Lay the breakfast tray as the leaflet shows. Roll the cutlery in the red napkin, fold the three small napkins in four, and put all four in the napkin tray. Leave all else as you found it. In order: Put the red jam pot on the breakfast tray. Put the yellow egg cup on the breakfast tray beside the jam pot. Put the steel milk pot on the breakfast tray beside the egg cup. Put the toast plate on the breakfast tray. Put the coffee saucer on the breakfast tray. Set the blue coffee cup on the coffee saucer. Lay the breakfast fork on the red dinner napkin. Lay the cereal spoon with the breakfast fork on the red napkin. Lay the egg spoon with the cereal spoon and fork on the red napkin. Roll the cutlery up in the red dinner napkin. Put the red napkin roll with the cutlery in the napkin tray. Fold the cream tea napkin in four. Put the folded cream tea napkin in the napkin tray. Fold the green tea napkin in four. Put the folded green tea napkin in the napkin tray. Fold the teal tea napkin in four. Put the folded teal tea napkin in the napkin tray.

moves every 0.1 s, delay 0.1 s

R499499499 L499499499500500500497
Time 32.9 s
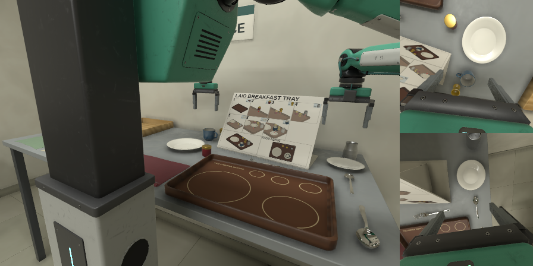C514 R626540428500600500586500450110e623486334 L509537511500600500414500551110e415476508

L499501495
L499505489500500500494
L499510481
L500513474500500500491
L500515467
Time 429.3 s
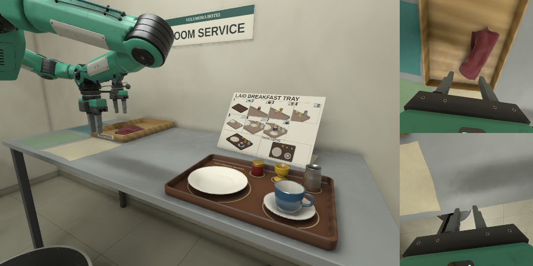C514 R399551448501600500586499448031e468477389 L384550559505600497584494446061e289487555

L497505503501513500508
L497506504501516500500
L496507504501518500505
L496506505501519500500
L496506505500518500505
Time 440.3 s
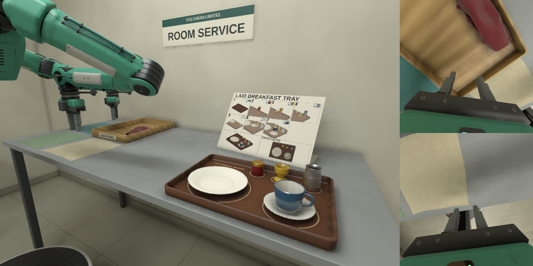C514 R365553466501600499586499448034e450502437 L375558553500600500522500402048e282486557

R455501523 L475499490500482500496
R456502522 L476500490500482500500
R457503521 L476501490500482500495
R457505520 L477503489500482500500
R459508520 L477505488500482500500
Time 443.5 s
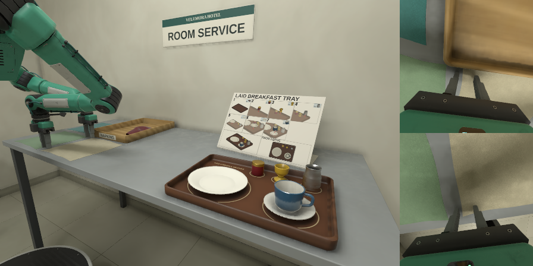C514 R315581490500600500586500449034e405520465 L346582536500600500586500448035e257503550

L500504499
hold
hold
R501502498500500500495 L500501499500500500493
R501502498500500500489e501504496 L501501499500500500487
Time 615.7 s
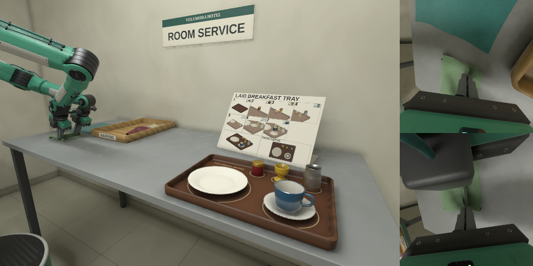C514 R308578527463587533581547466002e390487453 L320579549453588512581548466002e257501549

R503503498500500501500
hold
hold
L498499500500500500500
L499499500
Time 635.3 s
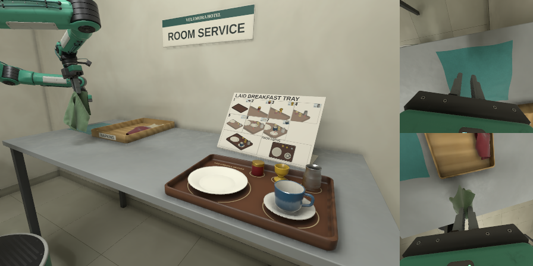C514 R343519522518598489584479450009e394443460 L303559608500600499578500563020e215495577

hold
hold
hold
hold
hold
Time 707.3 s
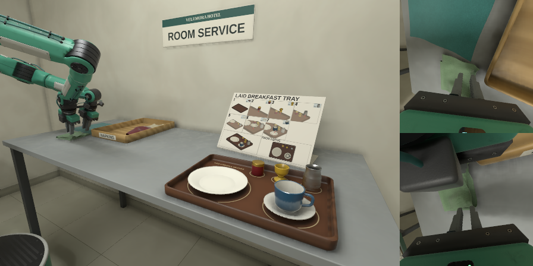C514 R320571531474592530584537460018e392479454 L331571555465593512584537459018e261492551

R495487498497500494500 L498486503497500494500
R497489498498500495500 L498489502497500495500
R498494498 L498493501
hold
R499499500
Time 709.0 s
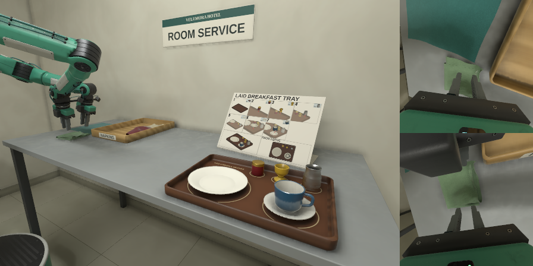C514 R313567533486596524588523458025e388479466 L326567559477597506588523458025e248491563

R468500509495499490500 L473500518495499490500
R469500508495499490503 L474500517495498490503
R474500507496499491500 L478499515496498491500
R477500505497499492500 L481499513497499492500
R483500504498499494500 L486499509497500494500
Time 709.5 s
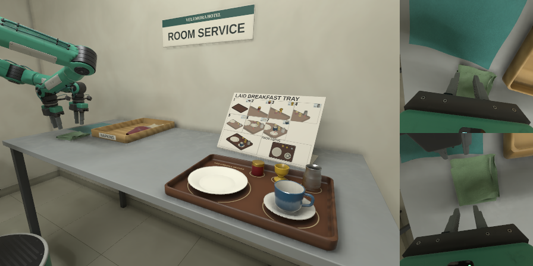C514 R298568538503599516591504459033e374481486 L314568569495600497591503459033e226493574

R487500502498499496500 L490500506498500496500
R493499501 L495499503
L498499500
hold
hold
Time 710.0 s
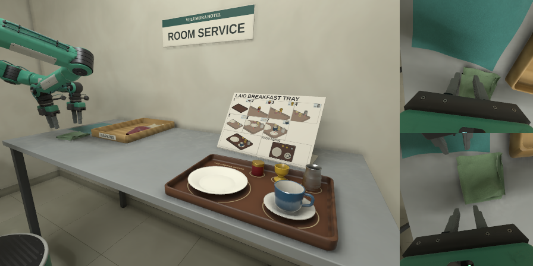C514 R295568539506599514591501460033e370482490 L312568570498600496591500459033e221494575

hold
hold
R501500499 L500500499
R502500498
hold
L500499499
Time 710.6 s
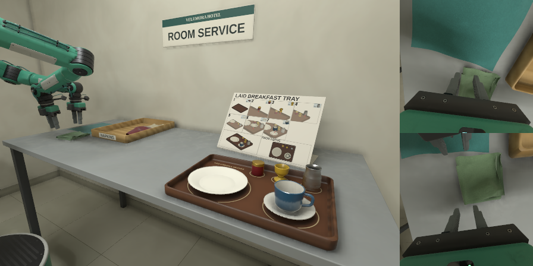C514 R296568538505599514591501460033e371482489 L312568570498600496591500459033e222494575

hold
hold
R500506501499501499500 L498506496499500499500
R501514503497501498500 L496513493499500497500
R502518505496501498500 L495518492500500496500
R502518505496501498500 L495518492500501496500
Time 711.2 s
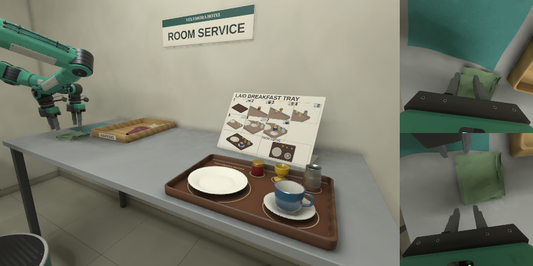C514 R296572539507599512591498459033e368484491 L311572569500600495591498459033e219497574

R502516503497501498500 L496516491499501497500
R502513502 L497513493
R501509501499500499500 L498510496500500499500
R500507500 L499508497
R499506500 L499507498
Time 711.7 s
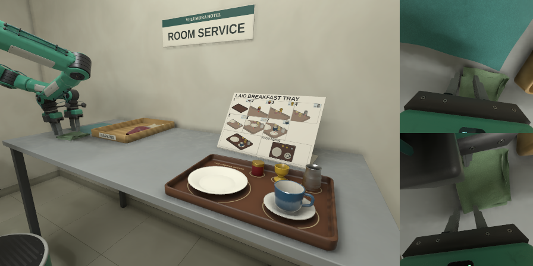C514 R297579541510599507591494458033e365487493 L310579566504600494591494458033e217501573

R500507499 L499507499
R500507499 L499507499
R500506499 L500506499
R500503499 L500503499
hold
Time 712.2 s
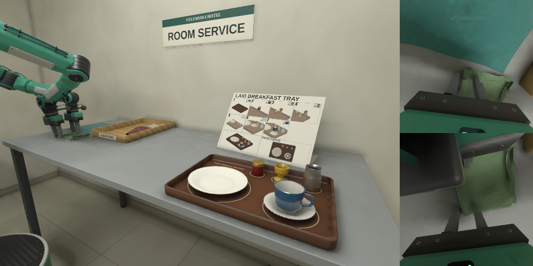C514 R297582541510599507590494458033e364488492 L309583566504600494591494458033e218502572

hold
hold
R501501499500500500496 L501502499500500499495
R502502498500500500490 L502502498500500499490
R503502498 L504502497
R504501497500500500493 L504502497499500499492
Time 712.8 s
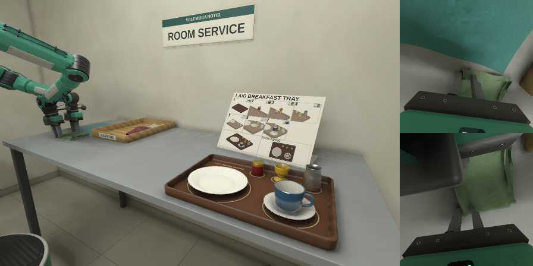C514 R297583541509599508591495458023e364489492 L309583566504600495591494458023e218502572

R505501497 L505502497
R504501497500500500494 L503502498500500500494
R503501498 L503503497
R503502498500500499496 L502503498500500500496
R503502498 L502503498
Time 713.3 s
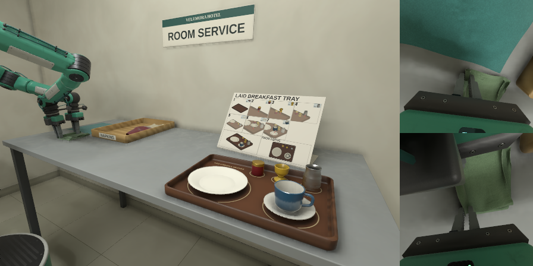C514 R299583540509599507590495458006e366488491 L312583565504600494591494458010e220502571

R503502498 L502503498500500500495
R504502498 L503503498500500500495
R504502497 L503503498500500500495
L502503498500500500495
hold
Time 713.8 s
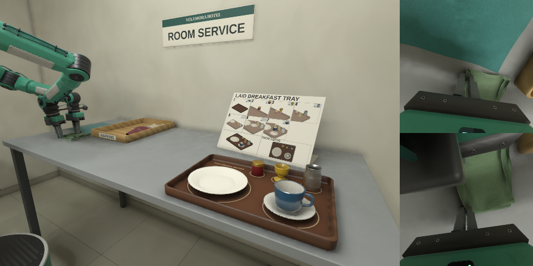C514 R300583540510599508590494458005e366488490 L313583564505600494591493458009e221502571

hold
L499503499
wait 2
R502497498 L500499498
R503493498 L501494498
R502490498500500500495 L503490498
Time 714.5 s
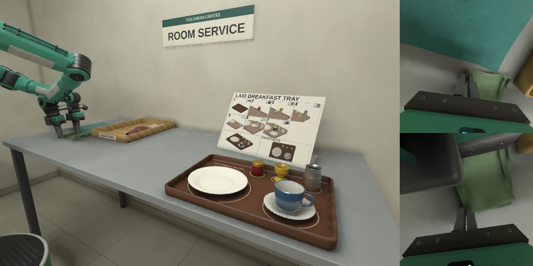C514 R301581539510599507590494458005e367487490 L313581564505600494591493458007e221502571

R501488498 L503487498
R501487498 L502487498
R501487498 L501488499
R501488498 L502488499
R502489499 L502488498
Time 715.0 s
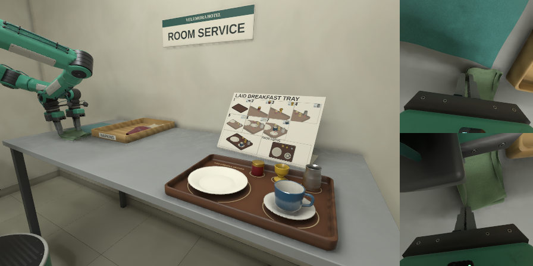C514 R302575539510599507590494458002e370484490 L315576564505600494591493458007e221500572

R502490498 L502488498
R501491498 L502490498
R501494499 L501494499
R500497499
hold
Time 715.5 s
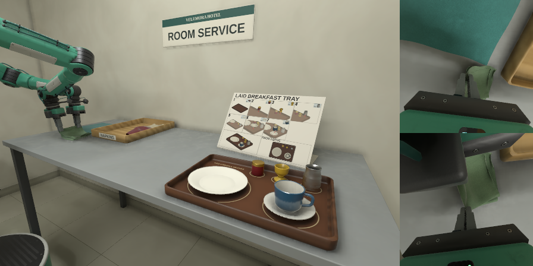C514 R303572539510599507590494458002e371481489 L316572563504600494591493458007e222498573

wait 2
R502493498 L503492498
R506486496 L506485496
R508481495500500501500 L509481495
R509481495 L508481495
R508480496 L508480495
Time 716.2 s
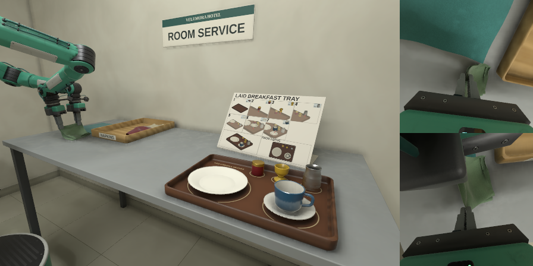C514 R306566537509599507590495458002e375477487 L319566562505600494591493458007e225495573

R508481495 L508480495
R507481495 L508481496
R507480495 L507481496
R508478496499500499500 L507479496
R507477496499500498500 L508476495500500499500
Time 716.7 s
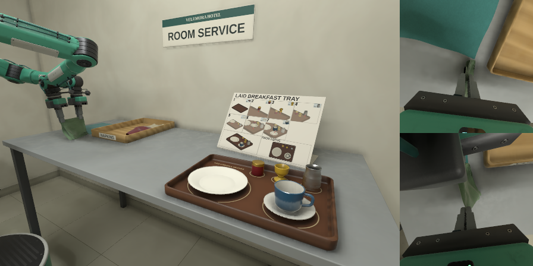C514 R311555535509599507591494458002e380470483 L323555560505600494591493458007e228491574

R507476496499500497500 L508475495499500498500
R507475495499500497500 L507475496499500497500
R507476495499500497500 L507475496499500497500
R506477496498500498500 L507476496499500498500
R505480497499500498500 L506480496
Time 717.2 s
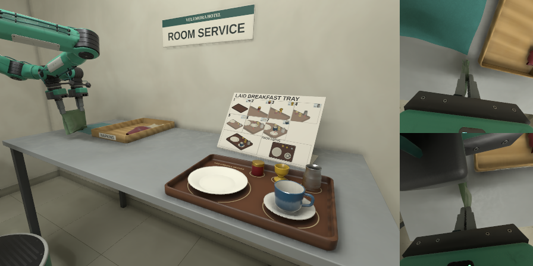C514 R314544533514599505590490458002e382462482 L327544558508599492590489459007e231486575

R504484497499500498500 L504485498499500499500
R502491498e501490501 L501491498
R500496499e500495501 L499496499500500499500
hold
hold
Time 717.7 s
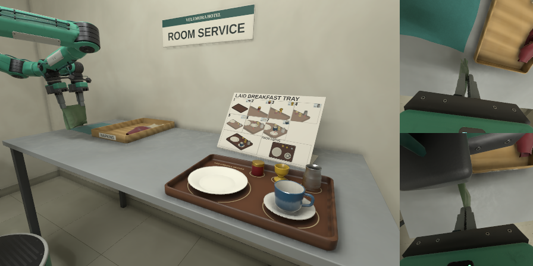C514 R316539532516599504590487458002e383459482 L329539557510599491590488459007e231485576

R499500499
hold
hold
hold
hold
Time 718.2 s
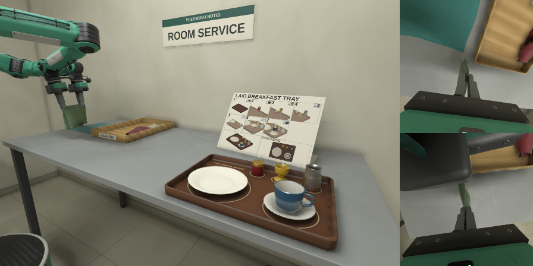C514 R316539532516599504590487458002e383459482 L329539557510599491590488459007e231485576

hold
hold
hold
hold
hold
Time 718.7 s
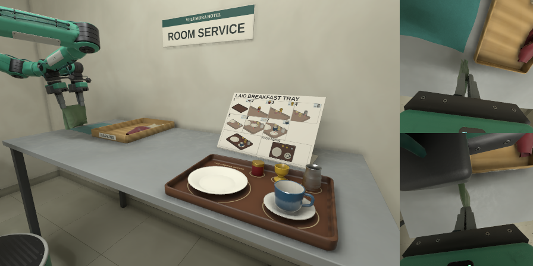C514 R316539532516599504590487458002e383459482 L329539557510599491590488459007e231485576

hold
hold
hold
hold
hold
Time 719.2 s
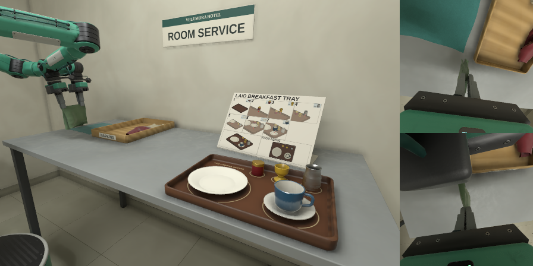C514 R316539532516599504590487458002e383459482 L329539557510599491590488459007e231485576

B504494500
B513483500
B522470500
L506502500 B528463500
B529462499
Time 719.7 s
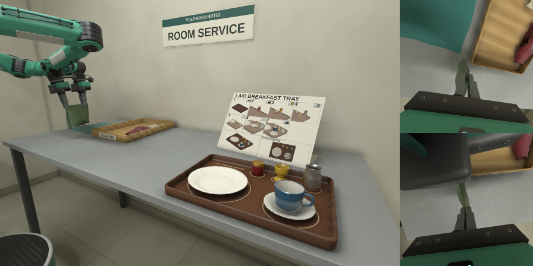C514 R325539534516599504590487458002e396459483 L338538558510599491590487459007e245485577

B523469499
B513481500
hold
hold
hold
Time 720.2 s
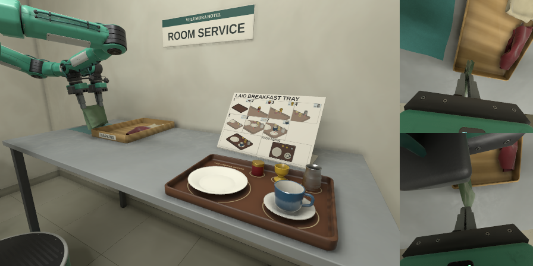C514 R341539534516599504590488458002e407459484 L353539559510599492590488459007e255485578

hold
hold
hold
hold
hold
